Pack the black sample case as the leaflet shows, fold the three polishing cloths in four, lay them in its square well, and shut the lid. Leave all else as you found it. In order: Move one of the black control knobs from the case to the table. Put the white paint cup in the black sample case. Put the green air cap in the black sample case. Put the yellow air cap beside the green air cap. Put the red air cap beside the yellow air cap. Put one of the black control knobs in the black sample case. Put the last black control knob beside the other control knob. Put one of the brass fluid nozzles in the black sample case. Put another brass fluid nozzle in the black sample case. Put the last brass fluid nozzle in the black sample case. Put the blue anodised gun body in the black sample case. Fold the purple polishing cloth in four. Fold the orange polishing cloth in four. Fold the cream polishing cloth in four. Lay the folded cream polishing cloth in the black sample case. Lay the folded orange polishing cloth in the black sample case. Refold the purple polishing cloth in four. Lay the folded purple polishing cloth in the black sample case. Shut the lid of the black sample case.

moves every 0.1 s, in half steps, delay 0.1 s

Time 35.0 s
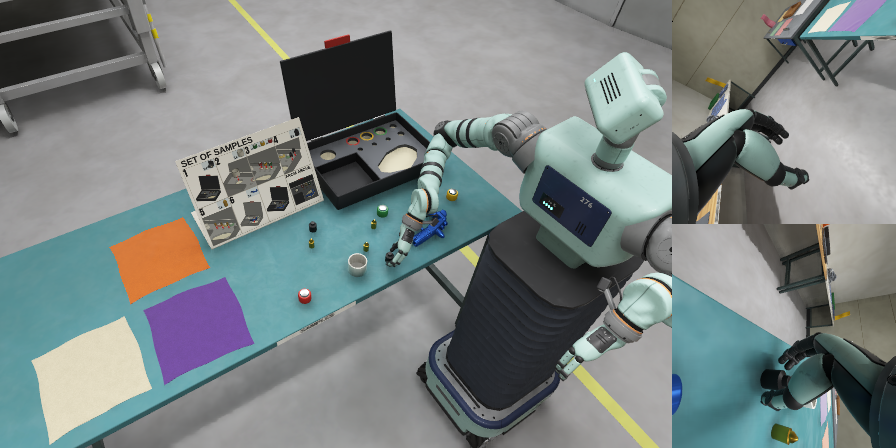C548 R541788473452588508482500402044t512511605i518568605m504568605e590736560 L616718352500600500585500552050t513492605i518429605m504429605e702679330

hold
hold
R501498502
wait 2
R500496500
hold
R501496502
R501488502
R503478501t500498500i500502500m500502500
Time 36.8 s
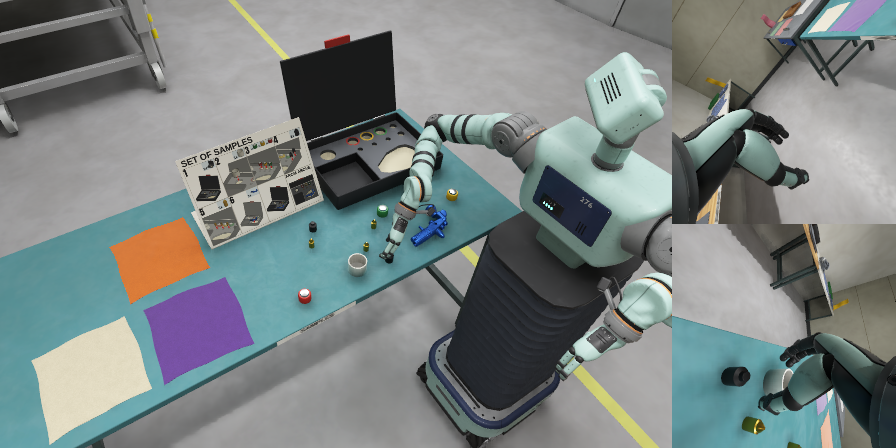C548 R536774472461592509474498403055t512506605i518573606m504573605e580730559 L616718352500600500585500552050t513492605i518429605m504429605e702679330

R460486488491518480500t500494500i500505500m500506500
R460488488489518480500m500504500
R460488488490520482500t500495500i500506500m500505500
R461488490492518482500i500504500m500504500
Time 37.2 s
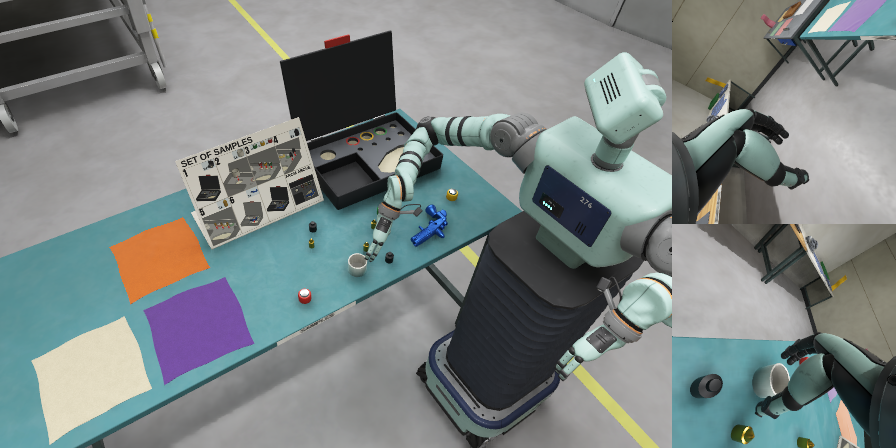C548 R527772468478597507460498408066t512500605i518578606m504579606e573729554 L616718352500600500585500552050t513492605i518429605m504429605e702679330

R461492490491518480500t501495500i500505500m500505500
R463496489491518480500m500504500e480508473
R472510492494514487500
R482526497496508493500t500499500
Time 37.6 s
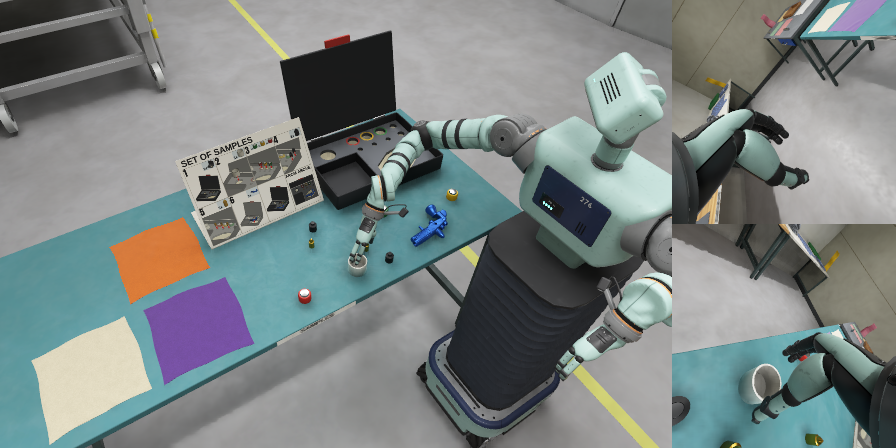C548 R518771466494600503447499415078t513494605i518585605m504584606e568729548 L616718353500600500585500552050t513492605i518429605m504429605e702679330

R491540499499504496500
R498550501
R503540501
R503524501
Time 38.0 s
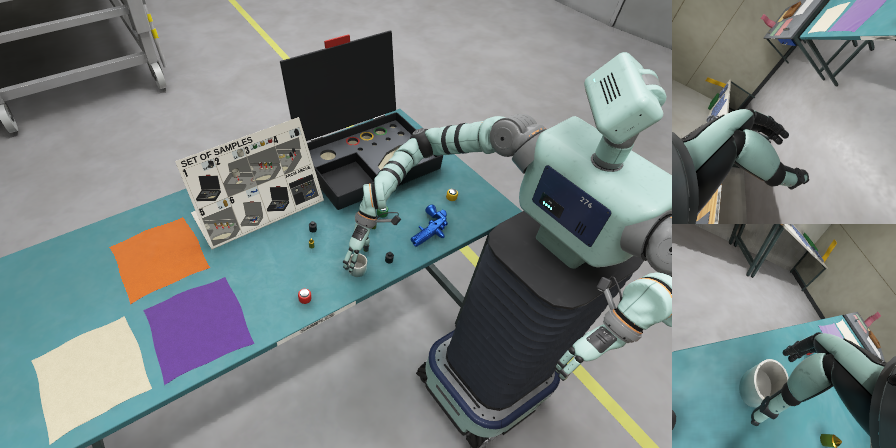C548 R515780465501600501442501419081t513493604i518586605m504586606e568734544 L616718353500600500585500552050t513492605i518429605m504429605e702679330

R503510501
hold
hold
hold
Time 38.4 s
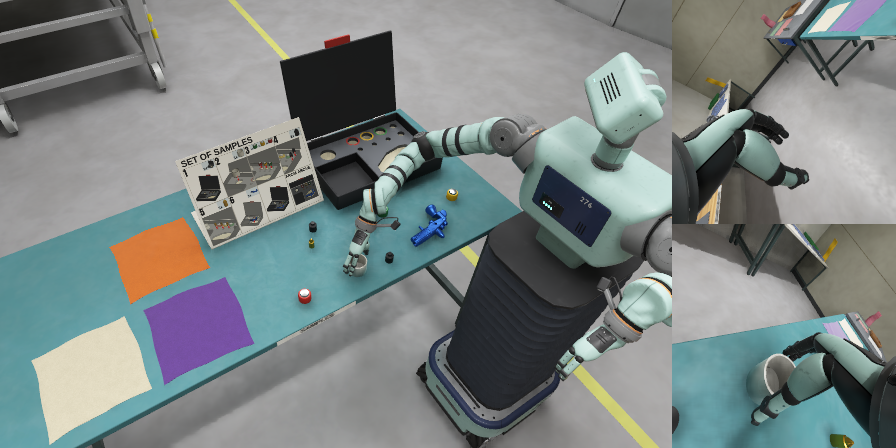C548 R515784465500600501442501419080t513493604i518586605m504586606e569735544 L616718352500600500585500552050t513492605i518429605m504429605e702679330

Rt500504500i500497500m500496500
hold
Ri500497500m500496500
Ri500496500m500496500
Rt500502501i500496500m500496500
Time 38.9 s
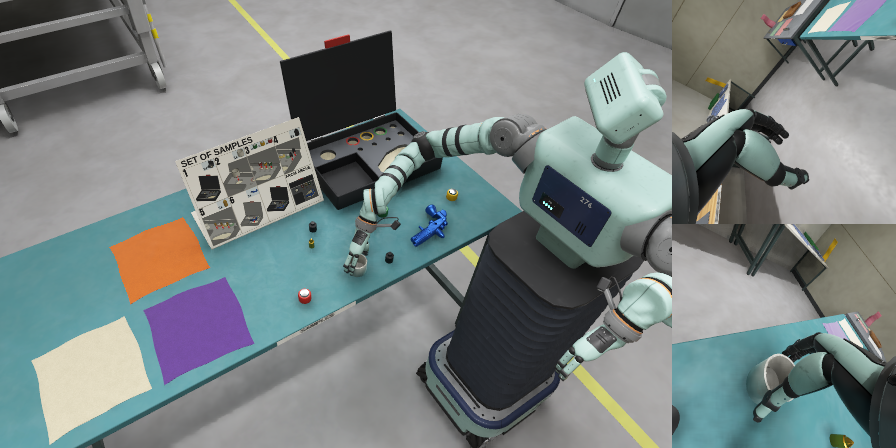C548 R515784465500600501442501419073t513496604i518582606m504582606e569735544 L616718353500600500585500552050t513492605i518429605m504429605e702679330

Ri500496500m500496500
Rt500501499i500497500m500496500
Rt500502499i500497500m500495500
Ri500497500m500495500
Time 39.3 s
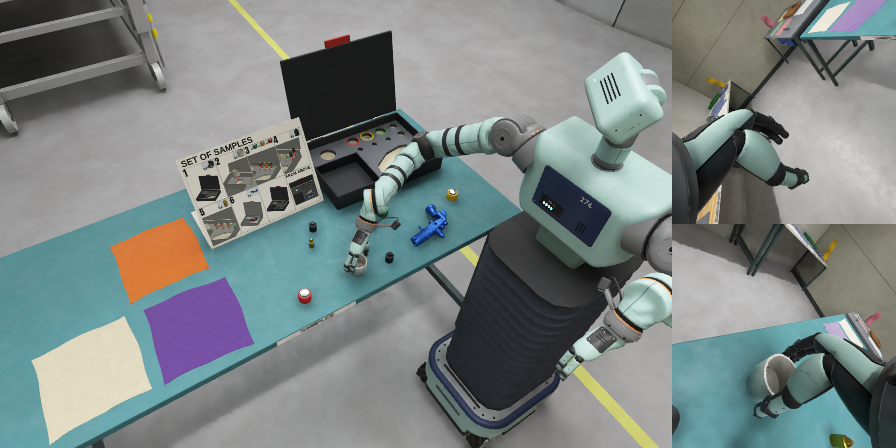C548 R515784465500600501442501419066t513498605i518577606m504577606e569735544 L616718353500600500585500552050t513492605i518429605m504429605e702679330

Rt500504500i500497500m500495500
Rt500505500i500497500m500495500
Rt500505500i500497500m500495500
Rt500504500i500496500m500495500
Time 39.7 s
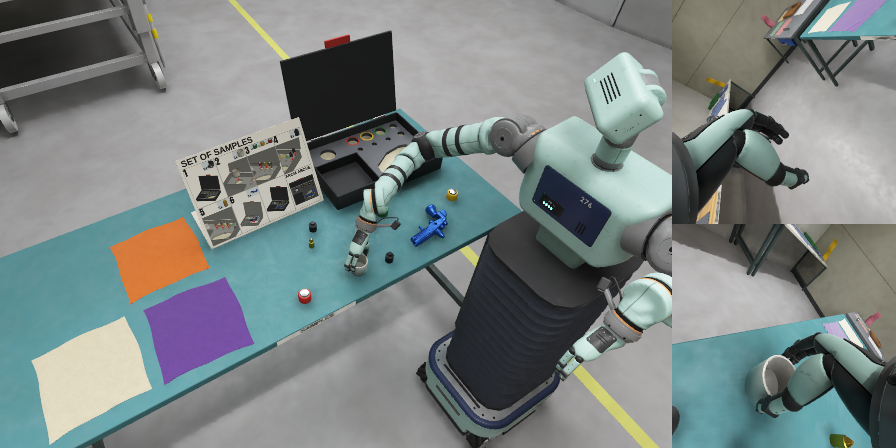C548 R515784465500600501442501419056t513503605i518573606m504570606e569735544 L616718353500600500585500552050t513492605i518429605m504429605e702679330

Rt500499500m500500499
Ri500496500
Ri500496500
Rt500502500i500500499
Rt500508500i500498499m500498500
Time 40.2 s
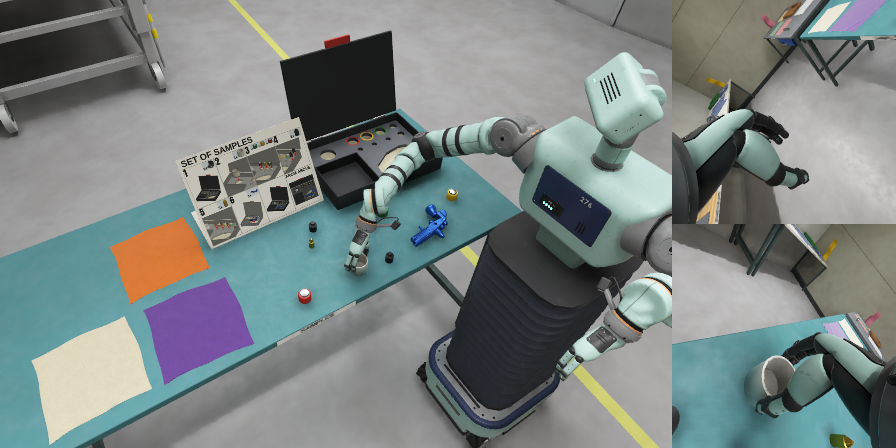C548 R515784465500600501442501419055t513502604i518569606m504570605e569735544 L616718353500600500585500552050t513492605i518429605m504429605e702679330

Rt500514500i500495500m500496500
R501490502t500515500i500492500m500495500
R501478502498502501500i500491500
R497456505498506501500t501514499i500489499m500493499
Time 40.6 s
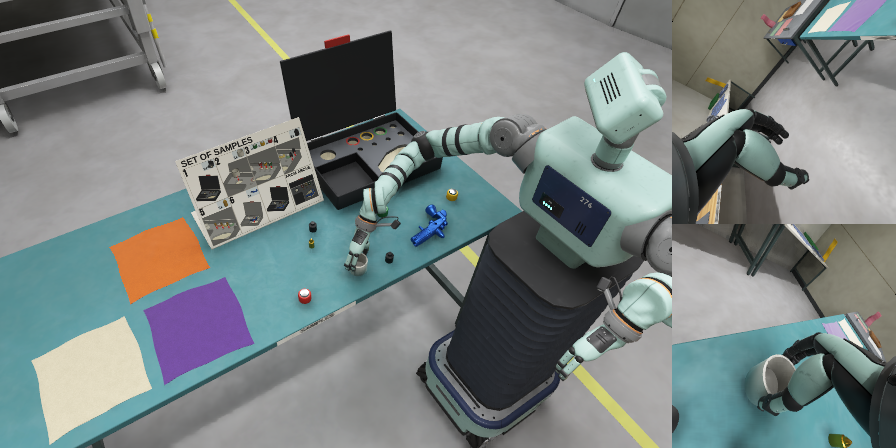C548 R515782465500600500442500419052t513505605i518570605m504570605e569735544 L616718353500600500585500552050t513492605i518429605m504429605e702679330

R497430509500510500500
R496422518500512500500i499490499
R495430529500514500500
R493450549500516500500e509468533
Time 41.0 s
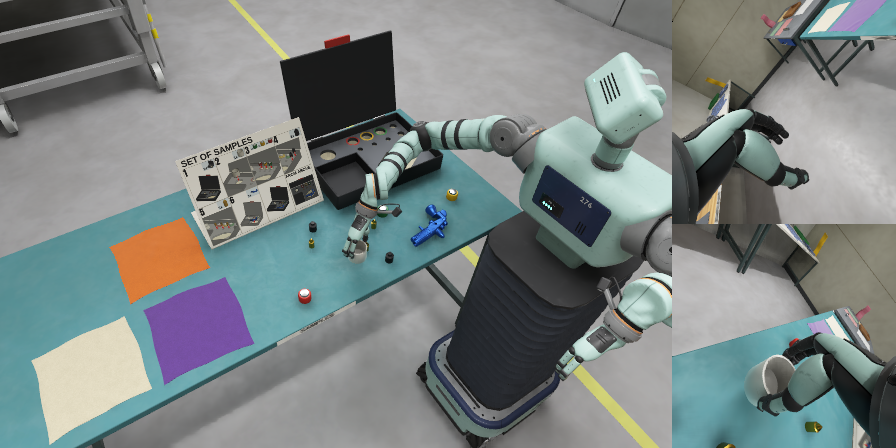C548 R514769468500600500435500424051t513505605i518569605m503569605e567728548 L616718352500600500585500552050t513492605i518429605m504429605e702679330

R490472573500520500500
R490484583500520500500
R491488587500520500500
R491488587500522500500
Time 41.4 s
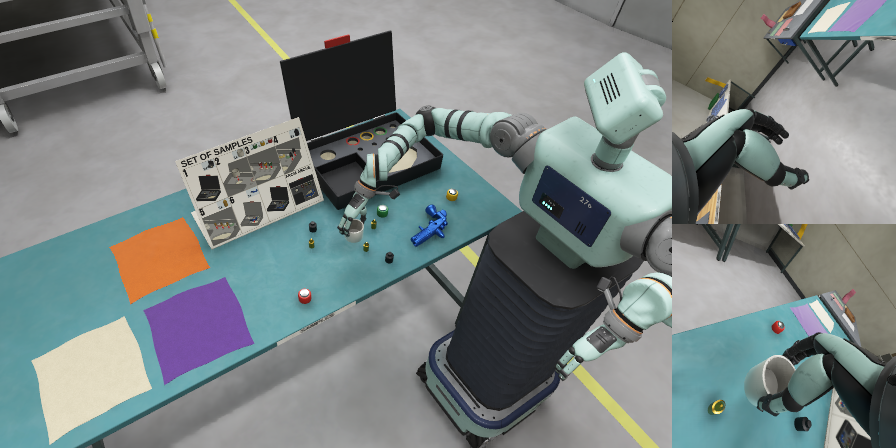C548 R511763484500600500425499434051t513505604i517569605m503569605e572721557 L616718353500600500585500552050t513492605i518429605m504429605e702679330

R488488586500522500500e535472537
R488488586502520499500e537474534
R490488585502520499500
R490488585502520499500
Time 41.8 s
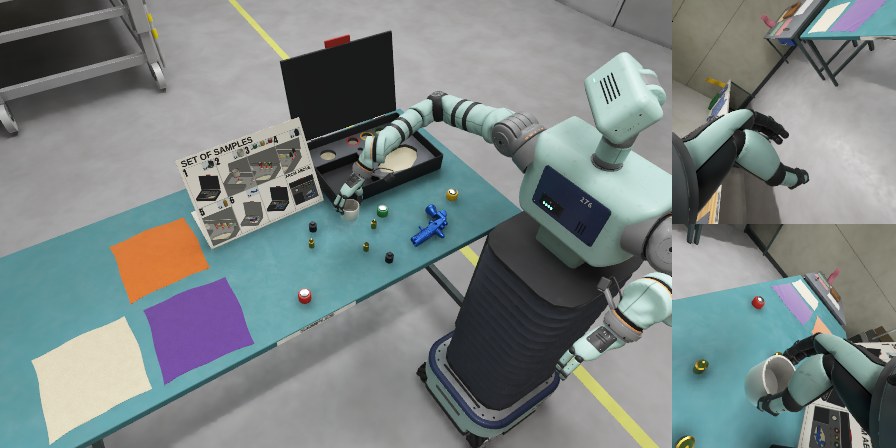C548 R508761503500600499415500447051t513505604i517569605m503569605e580713566 L616718353500600500585500552050t513492605i518429605m504429605e702679330

R490488585503522501500
R490488585501522502500
R490488585500520500500
R490488585502520499500e528496514
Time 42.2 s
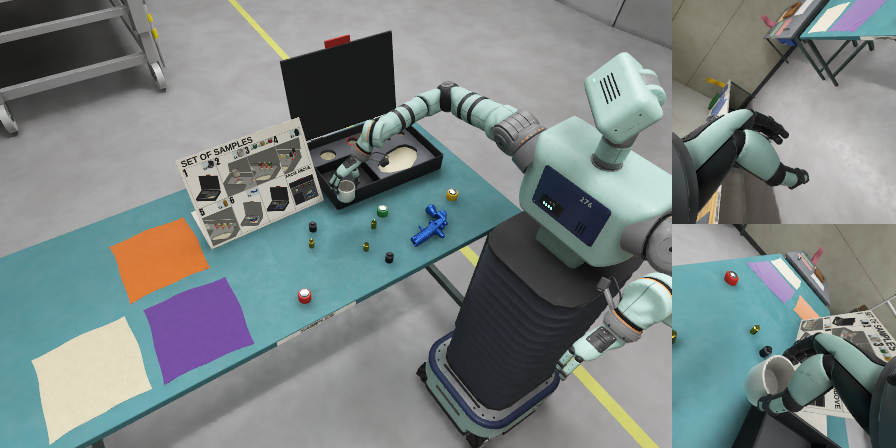C548 R506759520499600499408499460051t513505604i517569605m503569605e587708572 L616718353500600500585500552050t513492605i518429605m504429605e702679330

R490488585502522499500
R488492586502522499500
R486496585503520501500
R486500585503518501500
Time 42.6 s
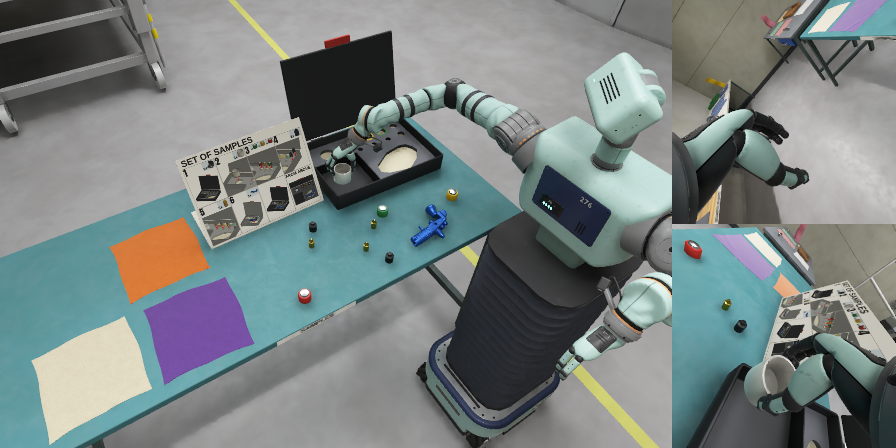C548 R502757541500600500403500477051t513505604i517569605m503569605e592707574 L616718353500600500585500552050t513492605i518429605m504429605e702679330

R484504585500518500500
R484504585500518500500
R484504585503518501500
R483504583503518501500
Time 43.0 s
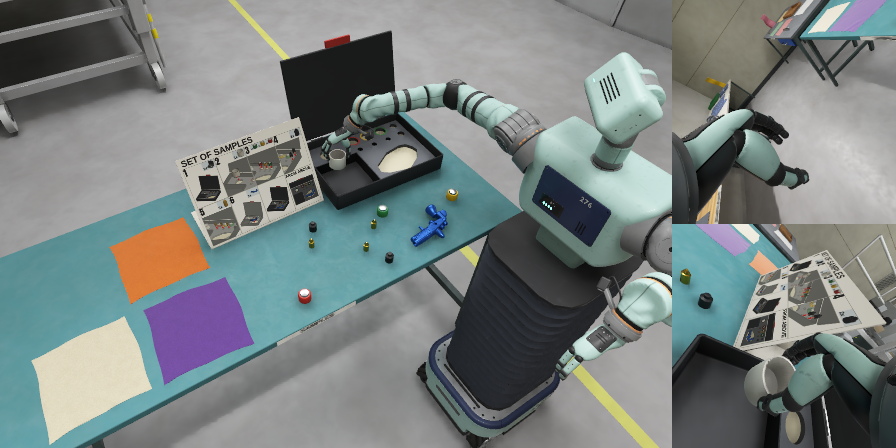C548 R498758561500600499400500490051t513505604i517569605m503569605e594708575 L616718353500600500585500552050t513492605i518429605m504429605e702679330

R483504583502518499500
R483504583502518499500
R483506582503518501500
R482518573503514501500
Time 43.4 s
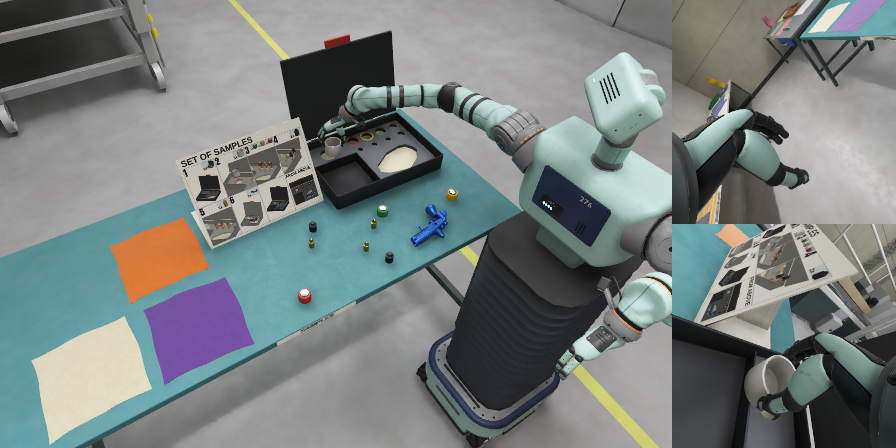C548 R495760577500600499400500502051t513505604i517569605m503569605e590710573 L616718353500600500585500552050t513492605i518429605m504429605e702679330

R482540559501508502500
R483546539503504501500
R490536520503502501500
R496520508
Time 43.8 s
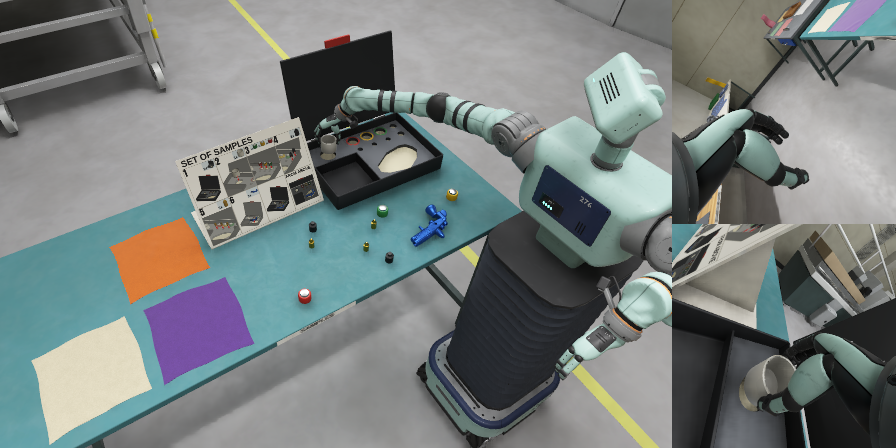C548 R491768591500600499400500509051t513505604i517569605m503569605e582715567 L616718353500600500585500552050t513492605i518429605m504429605e702679330

R500506500
hold
hold
hold
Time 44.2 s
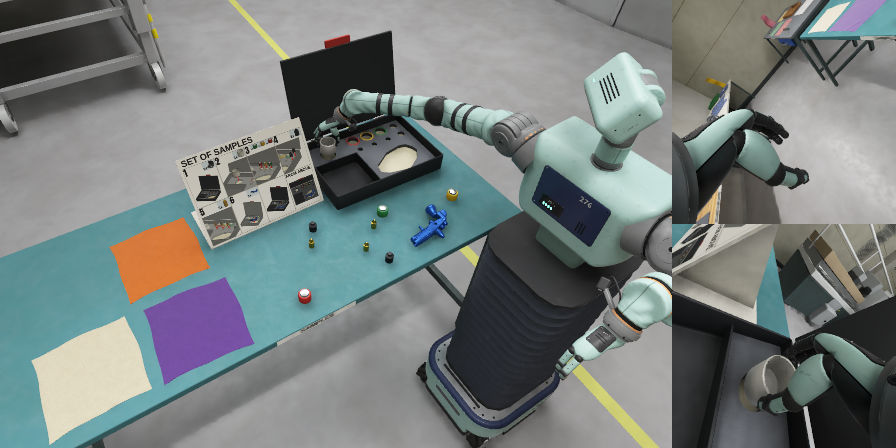C548 R490771592500600500400500510051t513505604i517569605m503569605e580717565 L616718353500600500585500552050t513492605i518429605m504429605e702679330

hold
hold
R502494499t499515499
hold
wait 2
